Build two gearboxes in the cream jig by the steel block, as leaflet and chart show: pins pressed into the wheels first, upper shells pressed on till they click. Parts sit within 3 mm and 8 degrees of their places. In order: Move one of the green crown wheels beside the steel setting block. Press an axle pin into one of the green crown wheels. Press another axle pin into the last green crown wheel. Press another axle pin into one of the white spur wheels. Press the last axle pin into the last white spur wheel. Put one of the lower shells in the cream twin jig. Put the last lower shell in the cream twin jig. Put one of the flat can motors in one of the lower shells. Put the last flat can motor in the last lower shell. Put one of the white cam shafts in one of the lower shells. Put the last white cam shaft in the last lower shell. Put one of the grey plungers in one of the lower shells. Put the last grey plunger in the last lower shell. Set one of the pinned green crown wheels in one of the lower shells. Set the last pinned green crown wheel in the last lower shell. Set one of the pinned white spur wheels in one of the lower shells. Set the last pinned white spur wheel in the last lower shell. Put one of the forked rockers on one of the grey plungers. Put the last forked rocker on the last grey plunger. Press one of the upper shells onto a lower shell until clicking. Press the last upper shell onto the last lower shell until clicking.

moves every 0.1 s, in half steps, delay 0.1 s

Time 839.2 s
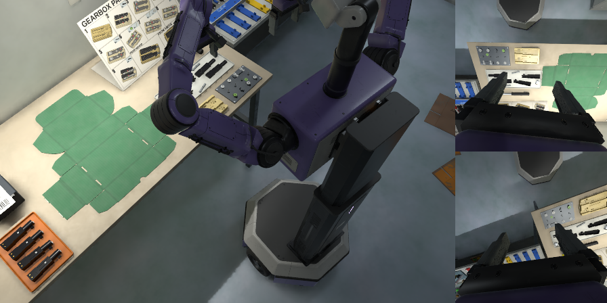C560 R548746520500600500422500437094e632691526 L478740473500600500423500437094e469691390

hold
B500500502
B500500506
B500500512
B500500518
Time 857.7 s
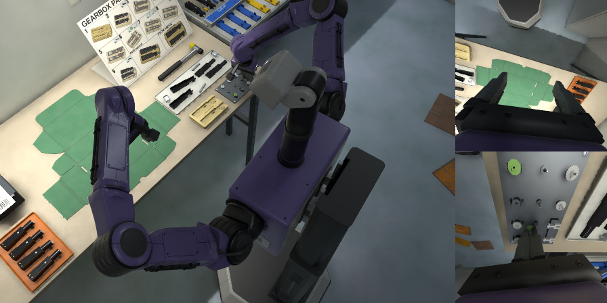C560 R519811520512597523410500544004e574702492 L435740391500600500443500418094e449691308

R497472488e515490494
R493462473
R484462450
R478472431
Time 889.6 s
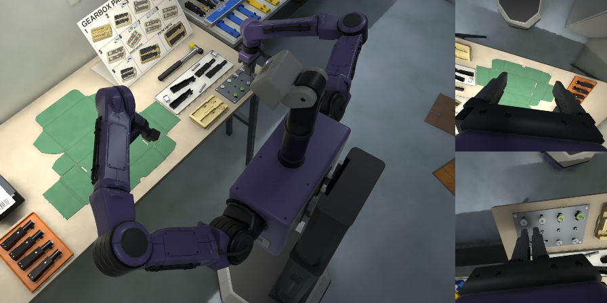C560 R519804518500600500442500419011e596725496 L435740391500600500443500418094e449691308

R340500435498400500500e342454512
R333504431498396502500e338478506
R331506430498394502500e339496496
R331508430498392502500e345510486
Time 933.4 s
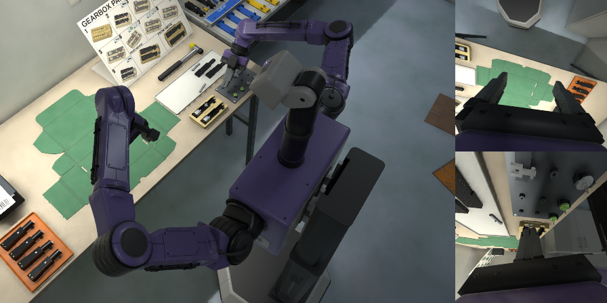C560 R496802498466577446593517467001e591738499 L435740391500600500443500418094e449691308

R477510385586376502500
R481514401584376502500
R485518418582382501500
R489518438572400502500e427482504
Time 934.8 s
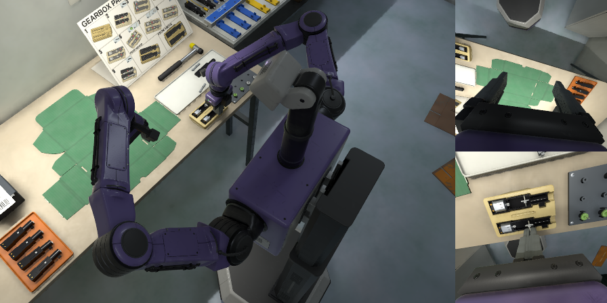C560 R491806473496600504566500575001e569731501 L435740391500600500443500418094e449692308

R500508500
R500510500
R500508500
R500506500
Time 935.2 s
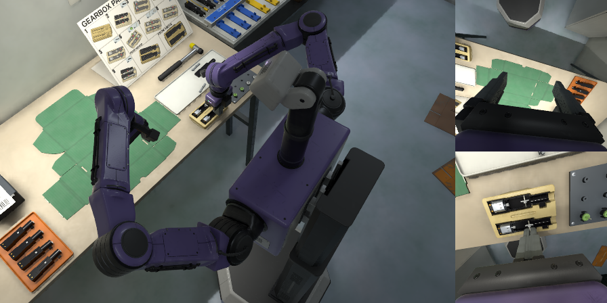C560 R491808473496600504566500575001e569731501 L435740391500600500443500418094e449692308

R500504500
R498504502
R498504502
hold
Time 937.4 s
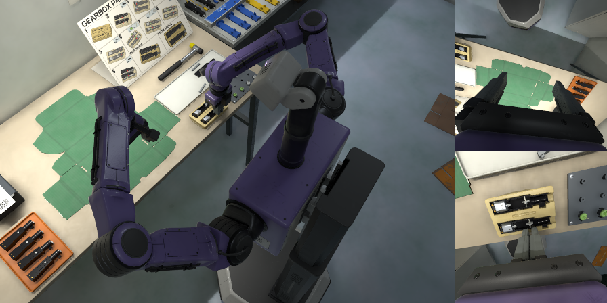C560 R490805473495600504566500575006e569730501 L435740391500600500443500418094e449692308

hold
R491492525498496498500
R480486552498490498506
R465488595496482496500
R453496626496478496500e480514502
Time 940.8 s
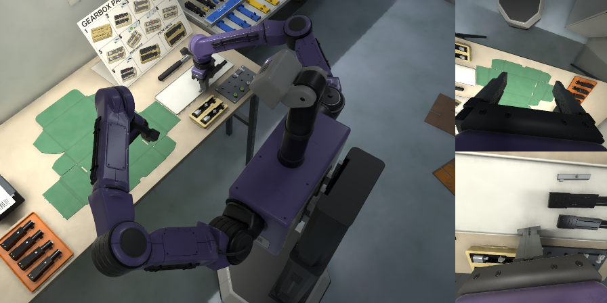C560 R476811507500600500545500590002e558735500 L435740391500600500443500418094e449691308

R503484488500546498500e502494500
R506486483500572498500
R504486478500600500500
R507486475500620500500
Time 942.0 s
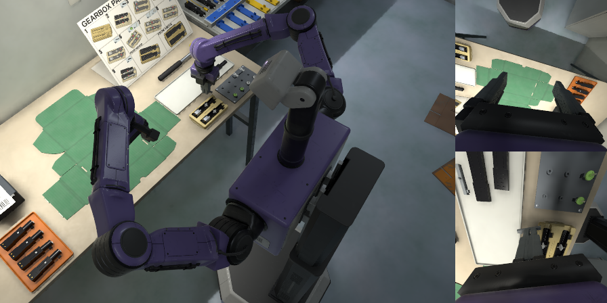C560 R479805496500600500587500450002e559724499 L435740391500600500443500418094e449691308

R508496479498646500500e497464490
R508498483498646500500e495466489
R508498487500644500500e493468489
R507498489500642500500e493466487
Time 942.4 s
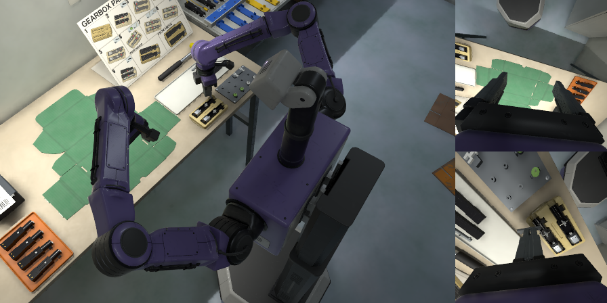C560 R480804493500600500527500404002e558719498 L435740391500600500443500418094e449691308

R509498491500630500500e493468487
R509500493500614500500e495468487
R509502495500588500500e495478491
R507504495500562500500
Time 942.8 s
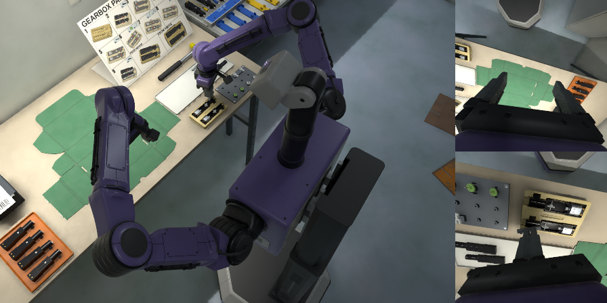C560 R482804491500600500458500409002e558714496 L435740391500600500443500418094e449691308

R504506496500536500500
R502508498
hold
R500504500
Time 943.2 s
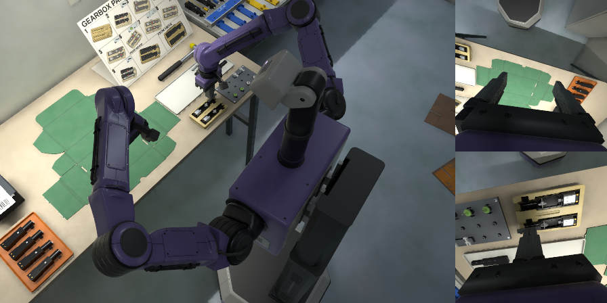C560 R482805490500600500435500424002e557712495 L435740391500600500443500418094e449691308

R500502500500502500500
hold
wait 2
R500502500
R500504500
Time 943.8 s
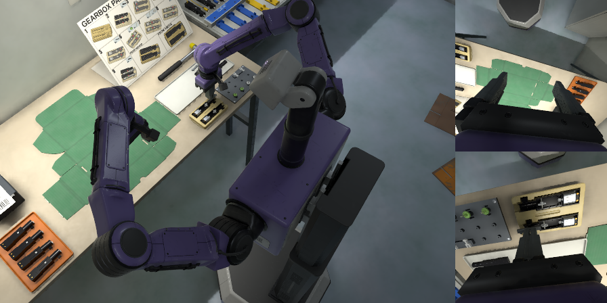C560 R482806490500600500434500425002e557712495 L435740391500600500443500418094e449691308

R500508500
R500514500
R500516500
R500516500
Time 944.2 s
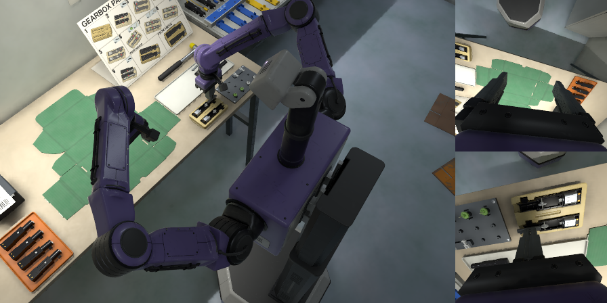C560 R482807490500600500434500425002e556712495 L435740391500600500443500418094e449691308

hold
R500506500
hold
hold
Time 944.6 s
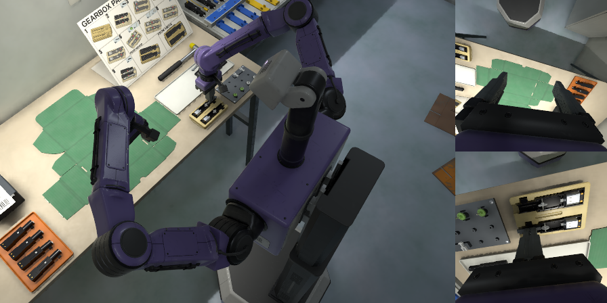C560 R482809490500600500434500425002e556713495 L435740391500600500443500418094e449691308

hold
R500500500500500500510
R500500500500500500507
hold
hold
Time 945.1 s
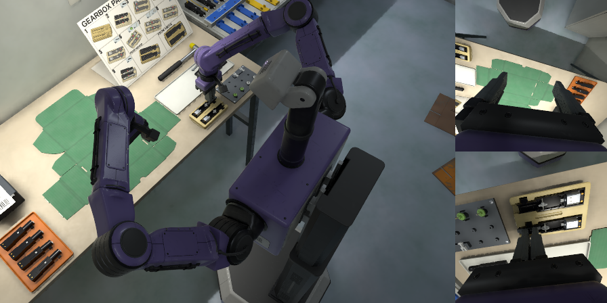C560 R482809490500600500434500425008e556713495 L435740391500600500443500418094e449691308

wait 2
R500492500
R500484504
R491476523500498500500
R482474552500498500504
R469480591500496500500e487522505
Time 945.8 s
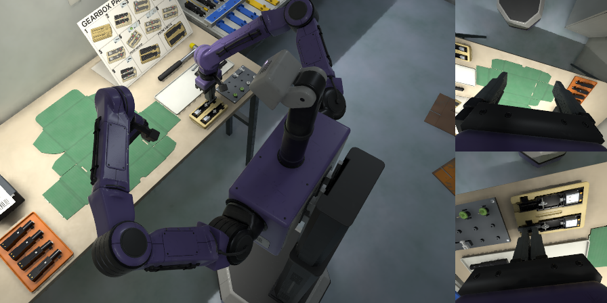C560 R482807491500600500434500425008e556712495 L435740391500600500443500418094e449691308

R458486624500494500500e471538507
R451496649500494500500
R448500659500492500500
R450506657
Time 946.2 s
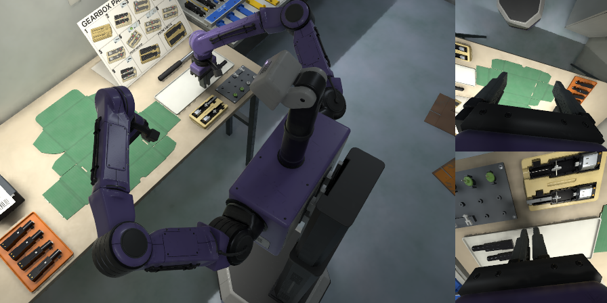C560 R476804507500600500436500423012e553717496 L435740391500600500443500418094e449691308

R453510646502492500500
R460514618
R470516589502494502500
R482512554
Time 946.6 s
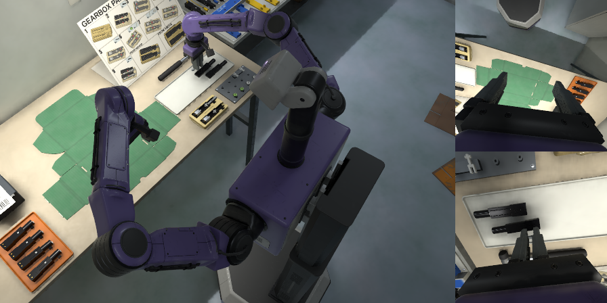C560 R469806530501600499439500421012e540726494 L435740391500600500443500418094e449691308

hold
hold
hold
hold
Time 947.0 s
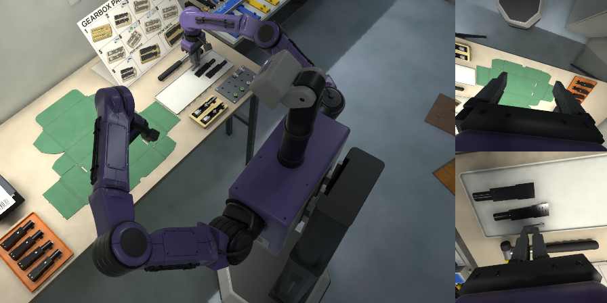C560 R467807537500600499440500420012e534732492 L435740391500600500443500418094e449691308

hold
R494510497500502500500
R493520495500504500500
R491524495
R494520497500504500500
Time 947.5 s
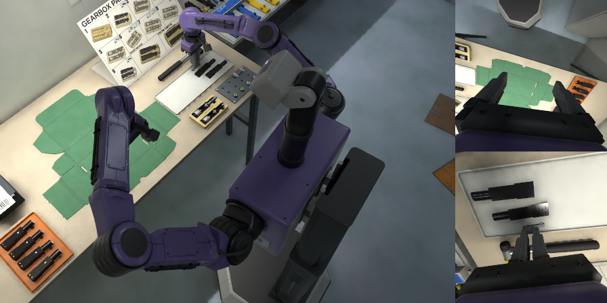C560 R466808537500600500440500420012e534733491 L435740391500600500443500418094e449691308

R498514498
R500510500
hold
hold
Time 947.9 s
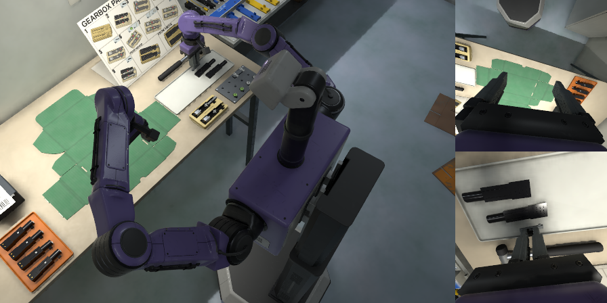C560 R465811536500600500438500421012e533734491 L435740391500600500443500418094e449691308

hold
R500500500500500500488
hold
hold
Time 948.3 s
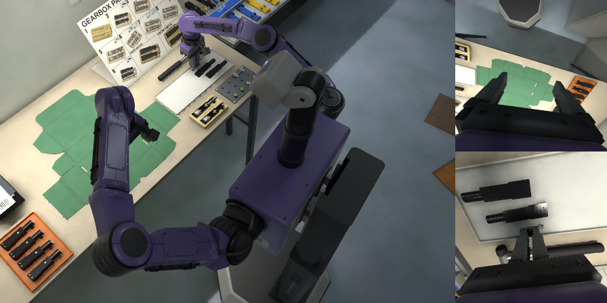C560 R465811536500600500438500421009e532735491 L435740391500600500443500418094e449691308

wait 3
R500494500
R500488498500498500500
R503482490500490500500
R508480479500476500500
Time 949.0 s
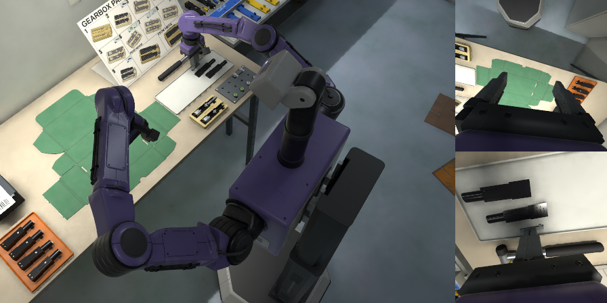C560 R465811536500600500438500421002e532734491 L435740391500600500443500418094e449691308

R514480461500448500500e546468521
R521482444500422500500e557468527
R526484429500394500500e569470528
R530486415500376500500e574470525
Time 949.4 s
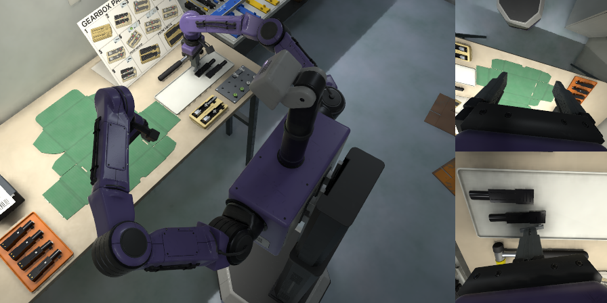C560 R467808532500600500457500410002e538730493 L435740391500600500443500418094e449691308

R537488406500364500500e576480525
R540488398500358500500e574488523
R544490396498356498500e572494518
R546490397500354498500e569500516
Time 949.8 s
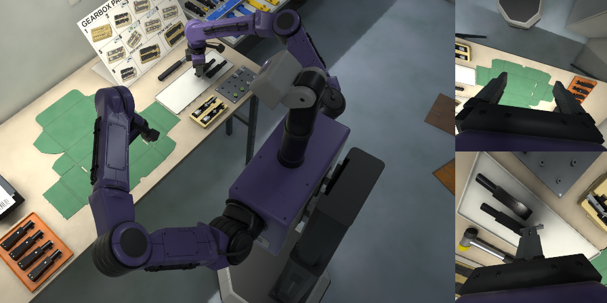C560 R472806518500600501523501403002e550726497 L435740391500600500443500418094e449691308

R550492397498354498500e563506513
R554494397498354498500e563508511
R556494400498354500500e559510509
R555496404500354500500e556512506
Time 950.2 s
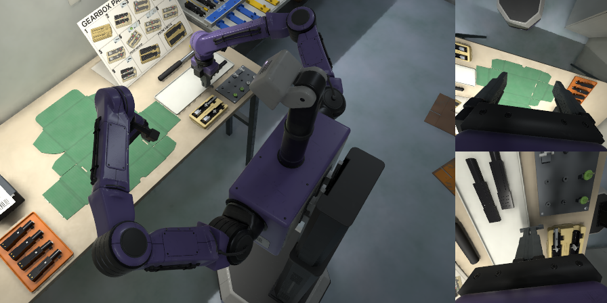C560 R480805503500600500584500446002e560726500 L435740391500600500443500418094e449691308

R554496414500356500500e552518506
R551498421500358498500e544520505
R546500435498366498500
R538502446498380498500
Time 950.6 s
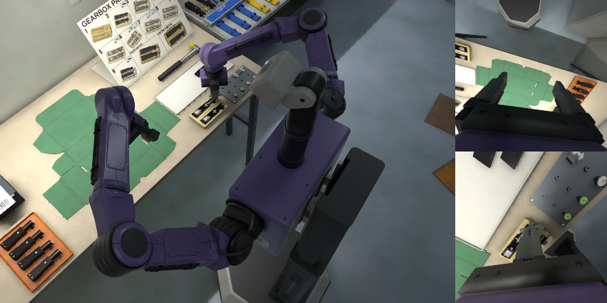C560 R488804489499600501598501520002e569728501 L435740391500600500443500418094e449691308

R531504457498406500500
R522504468500434500500
R514506480500460500500
R507508489
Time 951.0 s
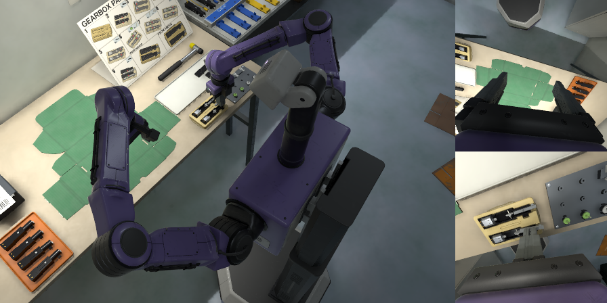C560 R493805481500600500572500569002e573730501 L435740391500600500443500418094e449691308

R502508496
hold
hold
hold
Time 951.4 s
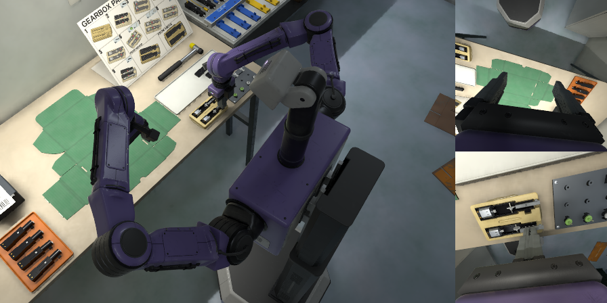C560 R494806480500600500566500575002e573731501 L435740391500600500443500418094e449691308

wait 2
R500504500500502500500
R500508500
R500514500
R500516500
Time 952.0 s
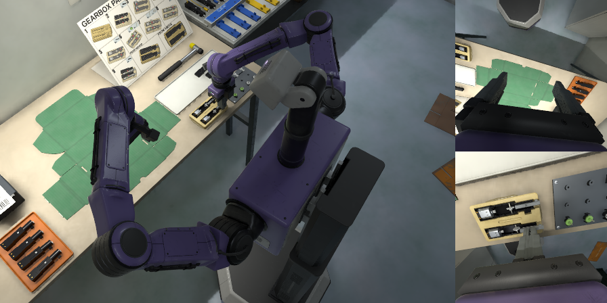C560 R494806480500600500566500575002e573731501 L435740391500600500443500418094e449691308

R500516500
R500512502
hold
hold
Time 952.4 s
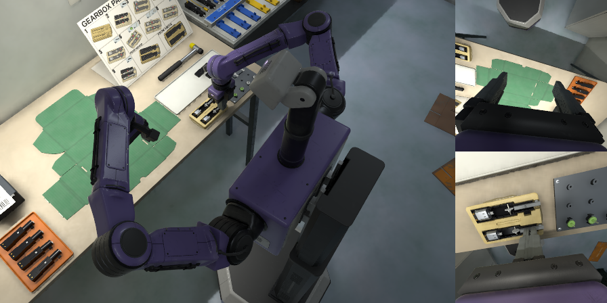C560 R494809480500600500567500575002e572731501 L435740391500600500443500418094e449691308

hold
hold
R500500498500500500510
R500500498500500500507
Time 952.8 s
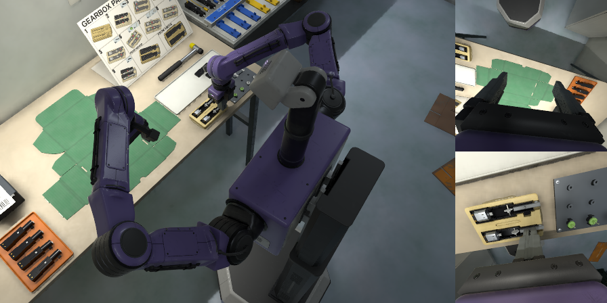C560 R494809480500600500567500575003e572732501 L435740391500600500443500418094e449691308

hold
R500500500
hold
hold
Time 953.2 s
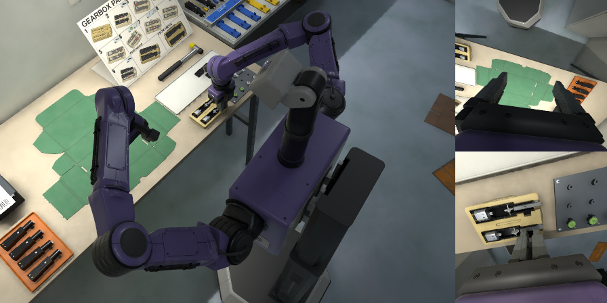C560 R494809480500600500567500575007e572732501 L435740391500600500443500418094e449691308

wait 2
R500492500
R500484500498502500500
R504476502488514499500
R507472507476532497500
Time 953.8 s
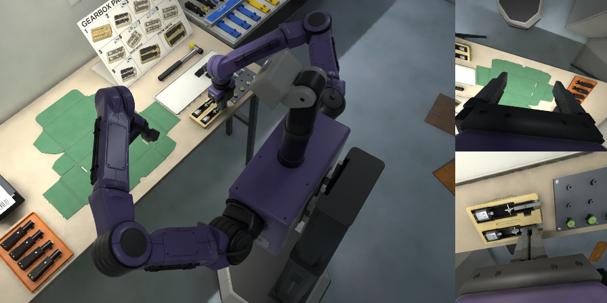C560 R494808480500600499567500574008e572731501 L435740391500600500443500418094e449691308

R515472514454562495500e542512499
R522472521436588497500
R529476531424608499500
R534478540419618501500
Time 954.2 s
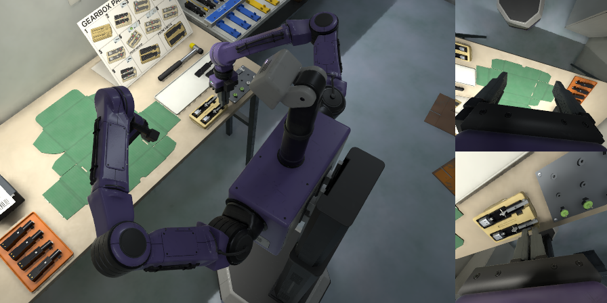C560 R496804482498597476587513547008e578732501 L435740391500600500443500418094e449691308

R535482544417622501500
R535484546416622498500
R531490544409618500500e601538461
R527494543407610503500
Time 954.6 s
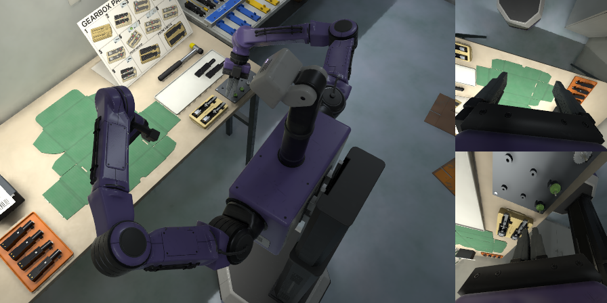C560 R502801489472579446596519478008e594737498 L435740391500600500443500418094e449690308

R522500537418590509500
R517502530436566513500
R512504519460540512500
R505502511
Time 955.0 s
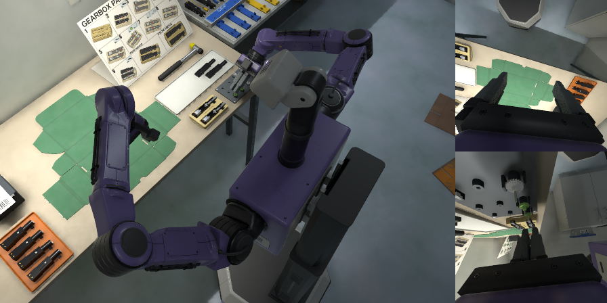C560 R505801494441552438573503432008e606741492 L435740391500600500443500418094e449691308

R502502504492508503500
R500500502
hold
hold
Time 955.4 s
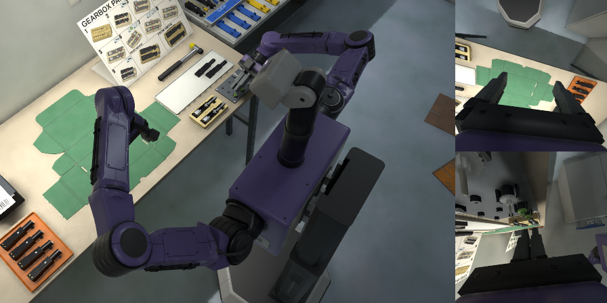C560 R505801495436547439569500428008e608742491 L435740391500600500443500418094e449691308

hold
hold
R500500498
R500500496
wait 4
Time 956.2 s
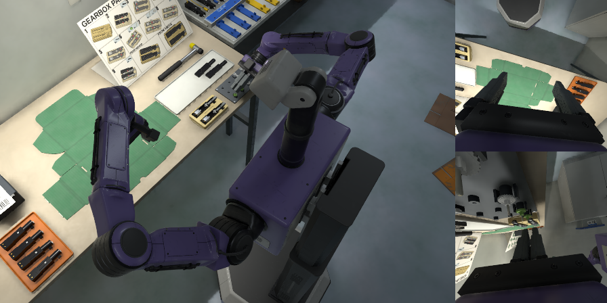C560 R505801494436547439569500428008e608742491 L435740391500600500443500418094e449691308

R500506500
R500512500
R500516500
R500516500
R500514500
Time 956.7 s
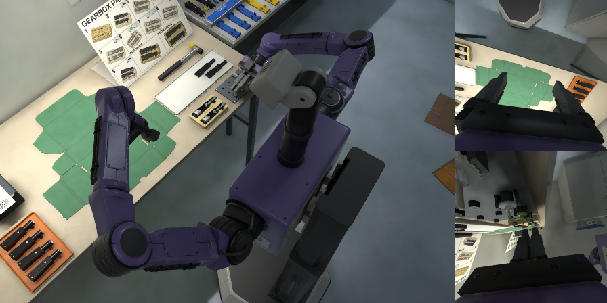C560 R505803494436547439569500428008e608742492 L435740391500600500443500418094e449691308

R500512500
hold
hold
hold
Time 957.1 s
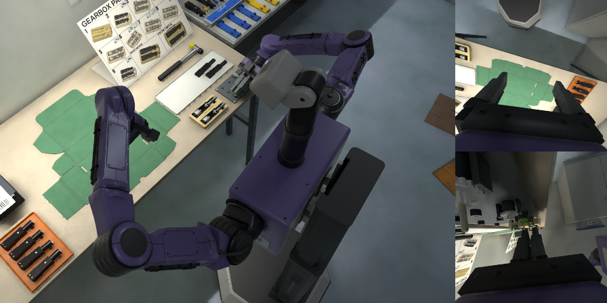C560 R505804495436547439569500428008e607742492 L435740391500600500443500418094e449691308

hold
R500500500500500500497
hold
hold
hold
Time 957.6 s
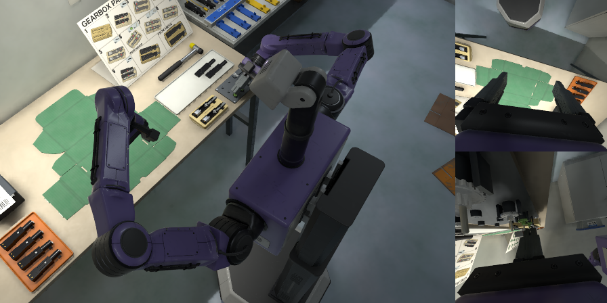C560 R505804495436547439569500428001e607742492 L435740391500600500443500418094e449691308

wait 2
R500492500
R498484498500500498500
R489480491507496489500
R476480483515492474500
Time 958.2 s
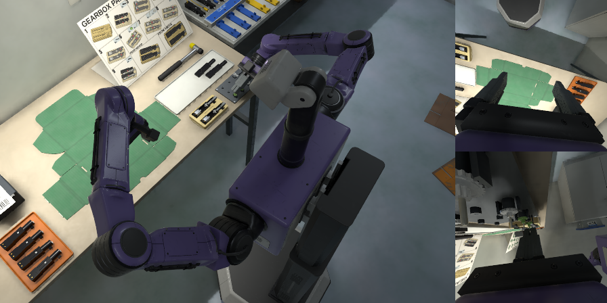C560 R505803494437547439569499428001e607742492 L435740391500600500443500418094e449691308

R455486471527488443500
R434494462536490416500
R414502458540508396500
R402508459537532387500
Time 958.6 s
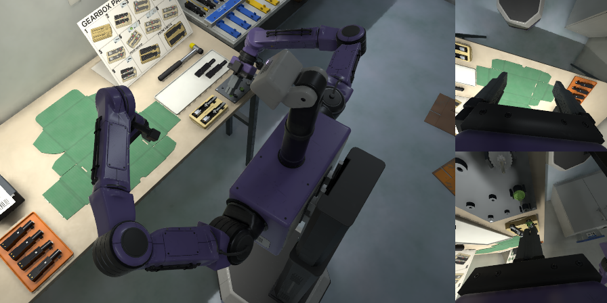C560 R499802490458571443572487432001e601740495 L435740391500600500443500418094e449691308

R398510462532564395500
R401510467527592408500
R410510474524612430500e350434489
R422510481522624448500
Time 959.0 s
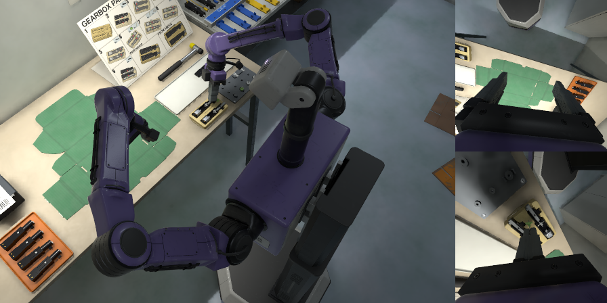C560 R483803484490593464534469411001e572729501 L435740391500600500443500418094e449691308

R437510489522630462500
R451510492521626472500
R464510496518606480500e445448472
R476510497514580487500e460468479
